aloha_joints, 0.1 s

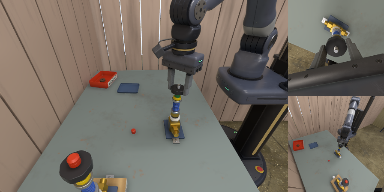R joints -36 39 73 0 68 -11, 470 302 195, 0 1 -100, 73 -68 -1, 49. Torso joints 517. Base. Camera 567 712 444, 4 -83 -56, -100 -2 -3
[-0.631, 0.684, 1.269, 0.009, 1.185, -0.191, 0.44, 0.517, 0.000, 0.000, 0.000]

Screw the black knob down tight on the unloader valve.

[-0.632, 0.687, 1.268, 0.007, 1.192, 0.300, 0.35, 0.517, 0.000, 0.000, 0.000]
